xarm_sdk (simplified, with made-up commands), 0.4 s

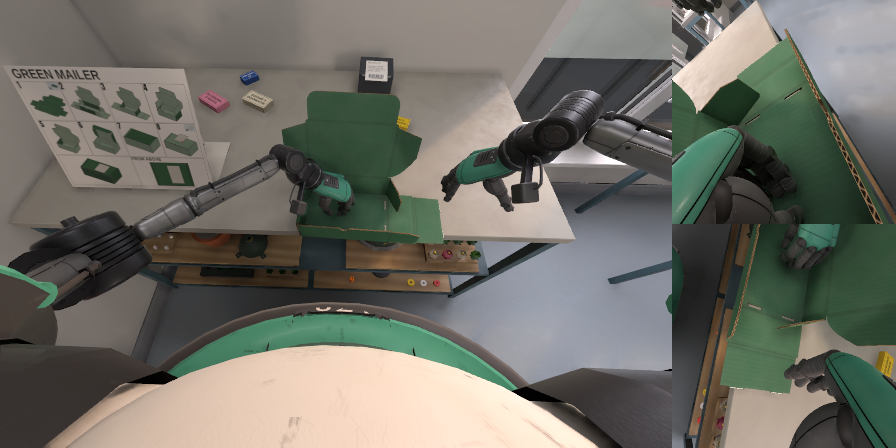R 383 -281 940, -6 -43 -90, 47 78 -41, 96, tips 16 -11 123, 21 105 124, 4 106 125, -13 107 122, -28 104 102. L 430 17 797, 1 4 -100, -11 99 4, 13, tips 16 -32 124, 21 -58 124, 4 -61 125, -12 -62 121, -27 -65 109. Base. Head 2 60. Camera 80 2 1385, 47 2 -88, 4 -100 0
right.set_servo_cartesian([382.7, -280.9, 939.5, -155.4, 8.9, 152.9])
right.set_gripper_position(850)
right.move_thumb(16.1, -11.5, 123.3)
right.move_index(21.0, 105.4, 124.3)
right.move_middle(3.8, 106.4, 125.5)
right.move_ring(-12.7, 107.2, 121.8)
right.move_little(-28.0, 104.5, 102.0)
left.set_servo_cartesian([430.0, 17.4, 797.0, 177.8, 0.7, -173.7])
left.set_gripper_position(114)
left.move_thumb(15.8, -31.7, 124.3)
left.move_index(20.6, -58.0, 124.4)
left.move_middle(4.2, -61.1, 124.8)
left.move_ring(-12.4, -62.3, 121.1)
left.move_little(-27.4, -65.2, 109.5)
base.move(0.0, 0.0, 0.0)
head.move(2.1, 60.0)

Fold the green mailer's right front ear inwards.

right.set_servo_cartesian([383.9, -281.0, 939.2, -155.4, 8.8, 152.9])
right.set_gripper_position(334)
right.move_thumb(63.7, 97.1, 78.1)
right.move_index(26.1, 140.9, 100.3)
right.move_middle(4.7, 149.0, 106.1)
right.move_ring(-16.7, 137.1, 104.3)
right.move_little(-38.1, 120.0, 88.7)
left.set_servo_cartesian([422.5, 21.2, 780.4, 176.4, -0.1, -174.0])
left.set_gripper_position(213)
left.move_thumb(16.0, -30.7, 124.2)
left.move_index(23.1, -73.6, 127.6)
left.move_middle(4.2, -65.8, 127.5)
left.move_ring(-12.5, -62.2, 121.1)
left.move_little(-27.4, -65.5, 109.5)
base.move(0.2, 0.0, 0.0)
head.move(2.1, 59.9)
